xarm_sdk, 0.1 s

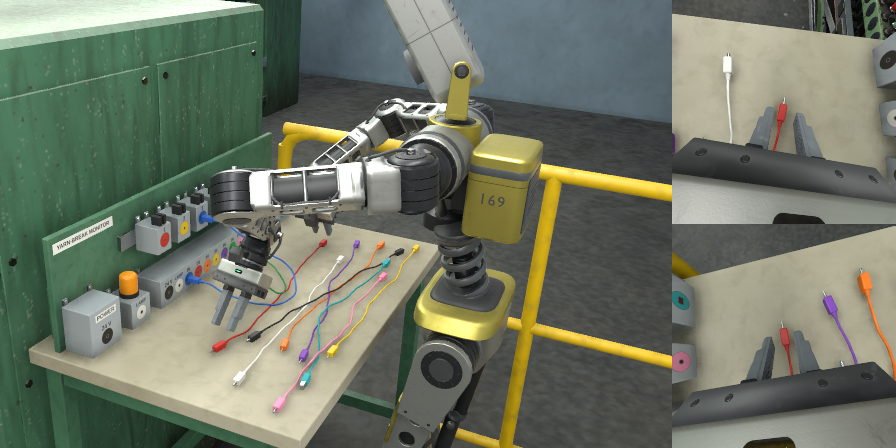R 444 -316 56, 2 -59 -81, -100 -5 0, 29. L 412 233 56, 10 58 -81, 99 -17 0, 29. Base. Camera -263 1305 809, 35 -85 -38, -91 -40 6
right.set_servo_cartesian([443.7, -315.8, 56.1, 179.7, -35.9, -87.1])
right.set_gripper_position(221)
left.set_servo_cartesian([412.4, 232.8, 56.4, -180.0, -36.2, 80.4])
left.set_gripper_position(221)
base.move(0.0, 0.0, 0.0)

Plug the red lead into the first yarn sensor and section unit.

right.set_servo_cartesian([444.6, -318.6, 49.1, 179.7, -35.9, -87.0])
left.set_servo_cartesian([412.8, 235.0, 49.4, -180.0, -36.2, 80.4])
